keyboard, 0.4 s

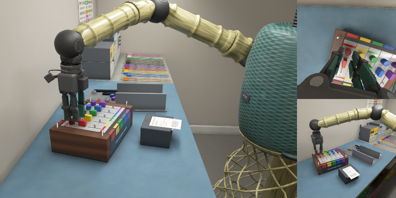R -232 376 761, 0 100 0, 23 0 97, 25. Base. Camera 511, 2 38 93, 100 -4 0

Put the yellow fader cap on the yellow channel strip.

> d29 r45 w52 e7
